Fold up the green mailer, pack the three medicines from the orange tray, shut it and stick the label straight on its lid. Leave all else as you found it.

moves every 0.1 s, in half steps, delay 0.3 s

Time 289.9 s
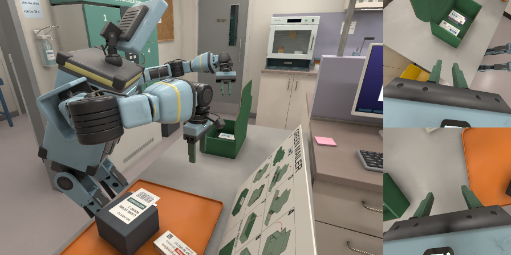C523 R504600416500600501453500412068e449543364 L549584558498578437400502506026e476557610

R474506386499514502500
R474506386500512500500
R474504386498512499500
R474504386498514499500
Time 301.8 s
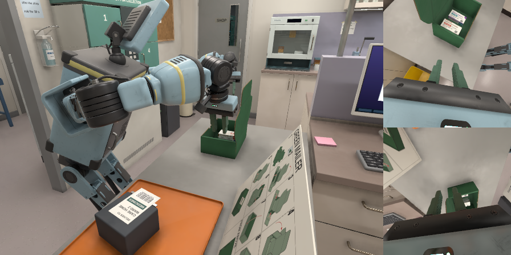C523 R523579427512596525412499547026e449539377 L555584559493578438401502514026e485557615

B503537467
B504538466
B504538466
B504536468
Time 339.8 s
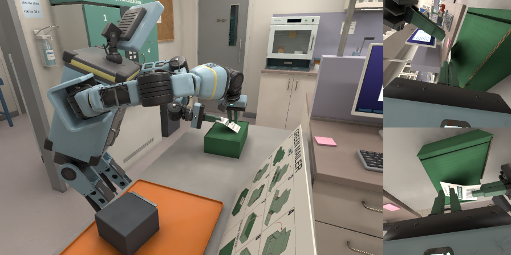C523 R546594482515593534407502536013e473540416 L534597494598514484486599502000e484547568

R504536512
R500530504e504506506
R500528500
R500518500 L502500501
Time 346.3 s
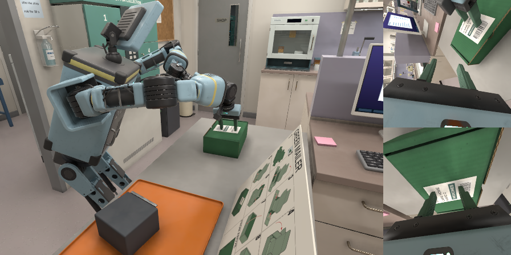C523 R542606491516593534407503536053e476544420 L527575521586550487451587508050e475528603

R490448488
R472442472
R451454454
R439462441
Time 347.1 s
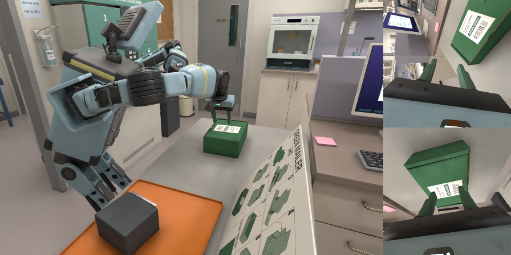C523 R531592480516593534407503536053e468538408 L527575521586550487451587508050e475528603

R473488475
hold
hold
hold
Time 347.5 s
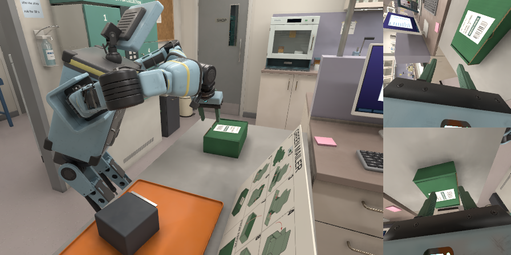C523 R518585468517593534407504537053e455535395 L527575521586550487451587508050e475528603

hold
hold
hold
L499500502
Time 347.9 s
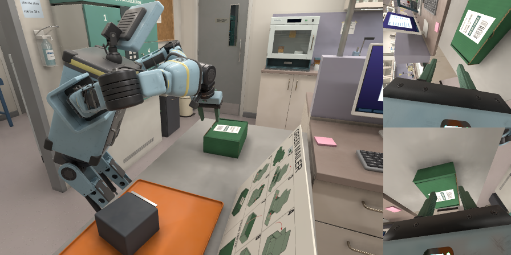C523 R518585468516593534407503536053e455535394 L527575521586550487451587508050e475528603

hold
hold
hold
hold
hold
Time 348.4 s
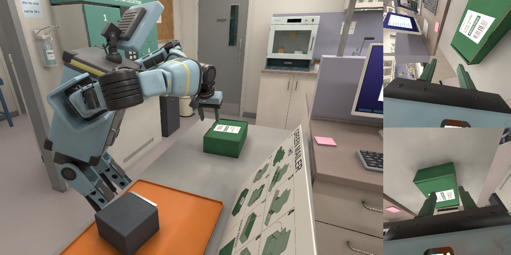C523 R518585468516593534407503536053e455535394 L527575521586550487451587508050e475528603

hold
hold
hold
hold
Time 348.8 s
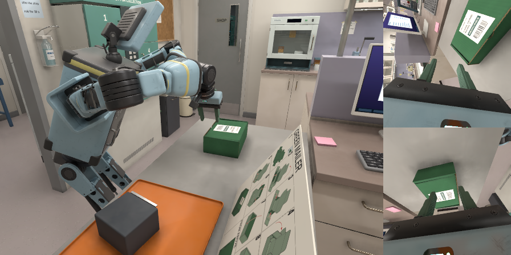C523 R518586468516593534407503536053e455535394 L527575521586550487451587508050e475528603

hold
hold
hold
hold
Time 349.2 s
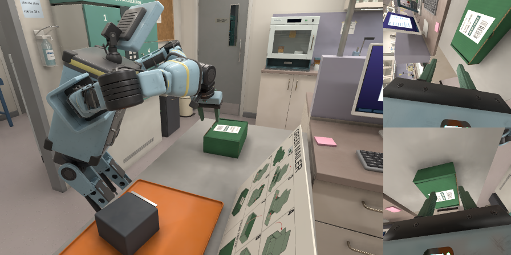C523 R518586468516593534407503536053e455535394 L527575521586550487451587508050e475528603

done
